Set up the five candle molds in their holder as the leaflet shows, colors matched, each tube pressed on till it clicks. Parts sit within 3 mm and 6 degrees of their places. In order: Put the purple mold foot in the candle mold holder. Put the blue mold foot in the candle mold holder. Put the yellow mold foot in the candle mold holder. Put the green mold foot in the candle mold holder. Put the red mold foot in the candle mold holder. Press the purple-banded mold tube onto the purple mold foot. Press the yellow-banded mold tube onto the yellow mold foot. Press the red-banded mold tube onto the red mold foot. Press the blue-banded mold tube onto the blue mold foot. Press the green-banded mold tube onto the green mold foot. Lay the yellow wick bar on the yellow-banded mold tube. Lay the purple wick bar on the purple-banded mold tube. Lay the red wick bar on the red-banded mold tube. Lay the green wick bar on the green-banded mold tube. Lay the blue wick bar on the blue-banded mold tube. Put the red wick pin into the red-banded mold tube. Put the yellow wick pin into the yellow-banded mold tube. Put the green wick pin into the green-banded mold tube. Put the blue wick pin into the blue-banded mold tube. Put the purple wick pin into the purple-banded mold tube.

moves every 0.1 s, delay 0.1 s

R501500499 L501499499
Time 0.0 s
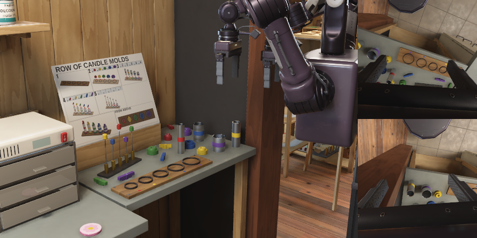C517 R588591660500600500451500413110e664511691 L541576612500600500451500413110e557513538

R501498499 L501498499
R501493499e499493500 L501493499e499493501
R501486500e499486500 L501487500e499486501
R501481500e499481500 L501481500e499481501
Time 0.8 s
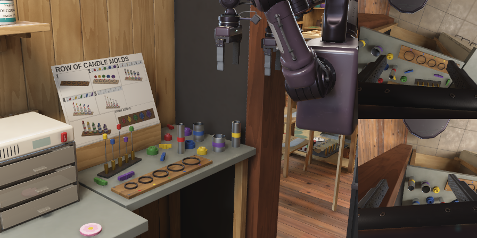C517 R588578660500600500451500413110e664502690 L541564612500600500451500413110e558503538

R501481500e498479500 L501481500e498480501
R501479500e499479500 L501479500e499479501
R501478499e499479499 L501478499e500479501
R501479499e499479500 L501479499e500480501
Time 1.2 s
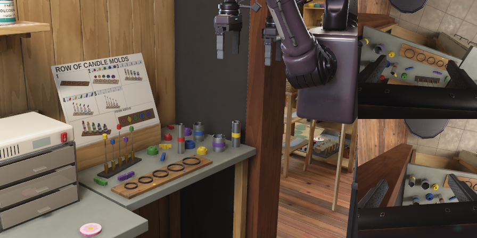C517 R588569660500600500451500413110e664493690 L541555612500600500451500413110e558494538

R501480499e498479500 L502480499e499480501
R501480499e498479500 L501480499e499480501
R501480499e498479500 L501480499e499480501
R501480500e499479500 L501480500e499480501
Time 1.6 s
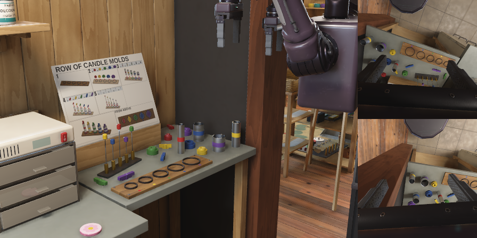C517 R588560660500600500451500413110e664484690 L541546612500600500451500413110e558485538

R501481500e498479500 L501480500e499480501
R501484499e497480502 L501483499e497481500
R502490499e496485503 L501490499e496487499
hold
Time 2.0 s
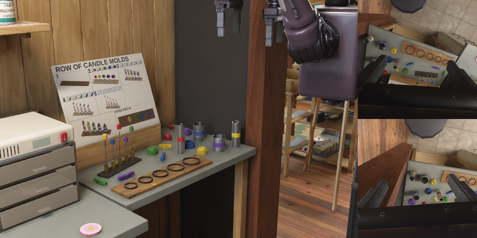C517 R588553660500600500451500413110e664475690 L541538612500600500451500413110e557476538

R501499499
hold
hold
hold
L502499499 B500501500
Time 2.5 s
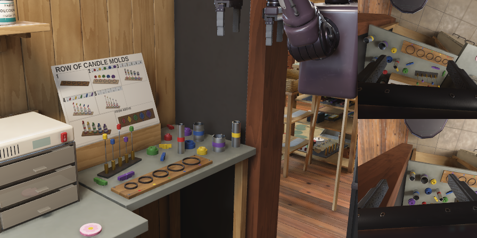C517 R588553660500600500451500413110e664473691 L541538612500600500451500413110e557475538

B501505499
B503512497
B506521495
B508529493
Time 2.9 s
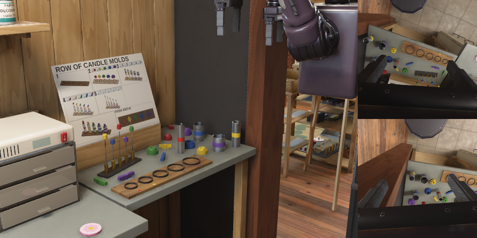C517 R587552659500600500451500413110e662473689 L540538611500600500451500413110e555475536

B510536492
B511542491
B513547489
B514552488
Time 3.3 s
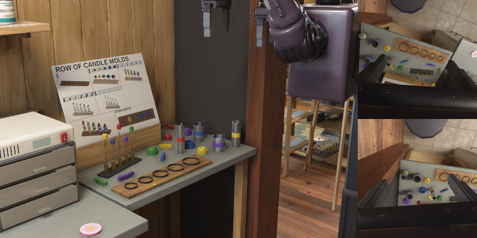C517 R577552649500600500449500414110e653473677 L529538602500600500449500414110e542475527

B515556487
B516558487
B517560486
B517561486
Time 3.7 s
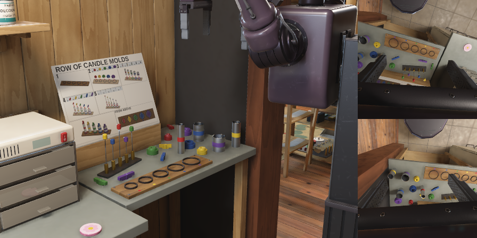C517 R562552633500600500446500416110e639473659 L512538588500600500445500416110e522475513

B516561486
B516559487
B515556487
B514553488
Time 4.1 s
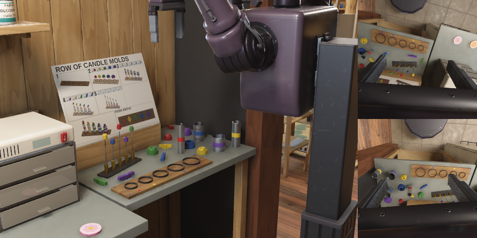C517 R543552616500600500442500419110e622473639 L491538573500600500442500419110e499475498

B513549489
B512544490
B510537491
B509531493
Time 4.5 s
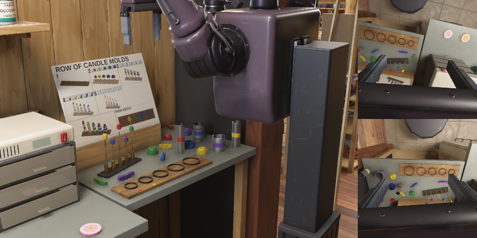C517 R527552603500600500439500421110e607473623 L474538562500600500439500421110e480475487

B507524494
B504516496
B502507498
hold
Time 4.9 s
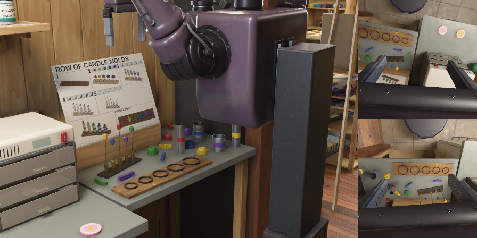C517 R519552597500600500438500422110e600473616 L465538557500600500438500422110e470474482

hold
hold
hold
hold
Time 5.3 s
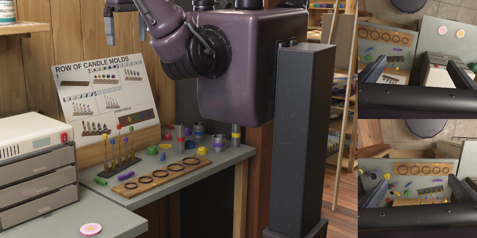C517 R520552598500600500438500422110e600473615 L467538558500600500438500422110e469475482

hold
hold
hold
hold
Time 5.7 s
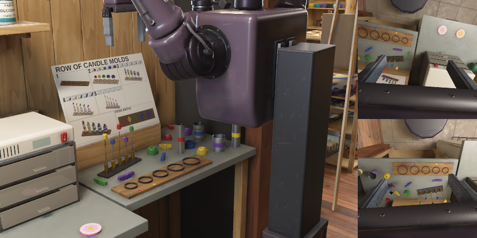C517 R519552597500600500438500422110e600473615 L466538557500600500438500422110e469475481

hold
R501499501500501501500
R499498504500504502500
R499497507500508503500
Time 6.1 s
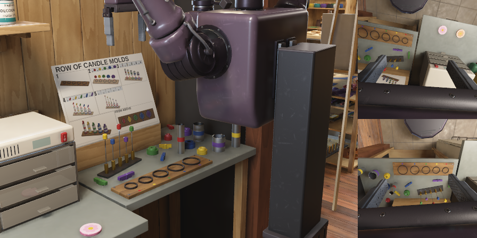C517 R520552598500600500437500422110e600473615 L466538557500600500438500422110e469475481

R498495512500513505500e509502498
R499494517500517506500e513504497
R499492521500520508500e516506498
R499491525499524509500e518509499
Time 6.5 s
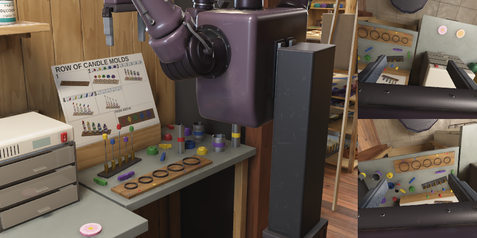C517 R519551603493600500424495435110e604475615 L466538557500600500438500422110e469475481

R500490528498527510500e520511500
R502490531497530511500e523513500
R504491533496533512500e525515500
R506492535494535513500e525519501
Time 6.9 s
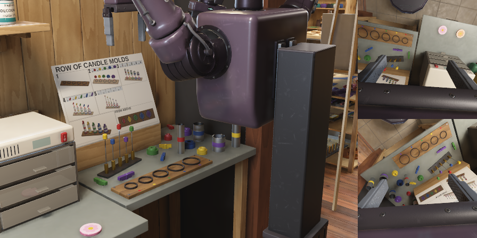C517 R518547616478598502407480471110e614480615 L466538557500600500438500422110e469475481

R508493536492536514500e525522503
R510496536490537514500e525524504
R511499535488538514500e523527505
R511503533486538513500e521529506
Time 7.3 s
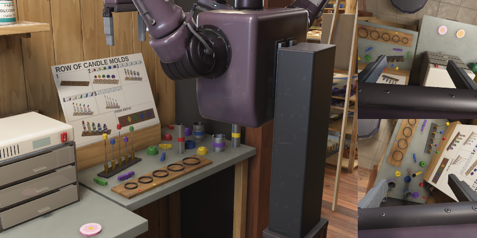C517 R521544632461592507412461526110e625490617 L466538557500600500438500422110e469474481

R511507531484537513500e517530507
R510511528483536512500
R508515524482535511500
R506519520481534510500e508534514
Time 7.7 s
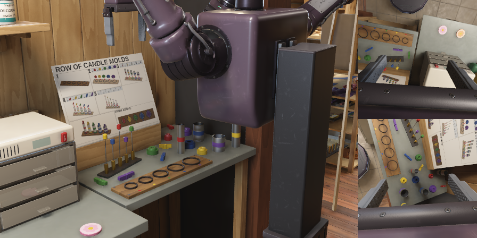C517 R525547646449585510449460577110e634504620 L466538558500600500438500422110e469475481

R503522515480532508500e505533516
R499524511480529507500e500530516
R496525507481527506500e497529517
R494526503481526504500e494526518
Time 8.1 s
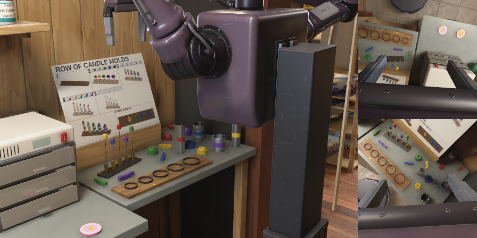C517 R526557654443581511497485599110e636518626 L466538558500600500438500422110e469475481

R492526500482524502500e490524520
R492525497484521501500e489524519
R491523496486519500500e488519518
R491521495488518499500e486516518
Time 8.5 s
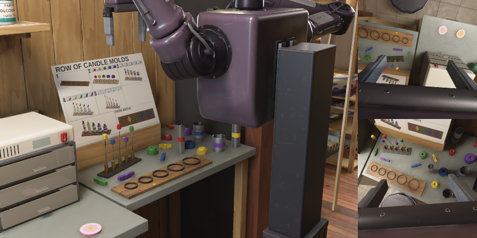C517 R523569655443582509533513594110e633529633 L466538558500600500438500422110e469475481

R491520494489516499500e486513516
R491518493491514498500e486508515
R493516494493513498500e486506514
R495514494494511498500
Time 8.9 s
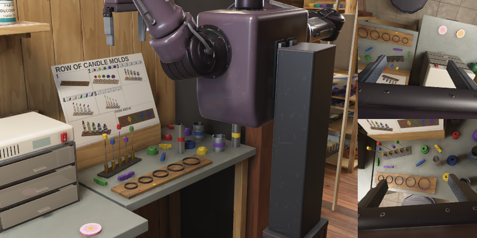C517 R519578654447584508555527579110e628535640 L466538558500600500438500422110e469475481

R495510495496510498500
R497510495496508497500
R498507496497506498500
R498505497499505499500
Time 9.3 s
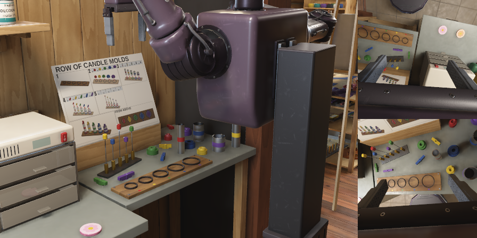C517 R517583652451587510567530567110e623536644 L466538558500600500438500422110e469475481

R499503497500504499500
R500501498
hold
R500499498500500500500
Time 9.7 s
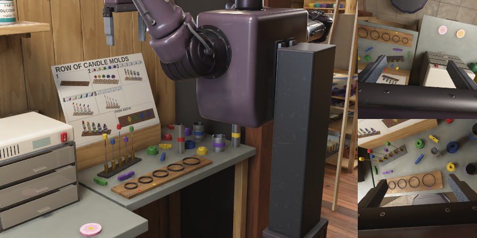C517 R516585652453588511572530563110e621536645 L466538558500600500438500422110e469475481

hold
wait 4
R501499497
hold
hold
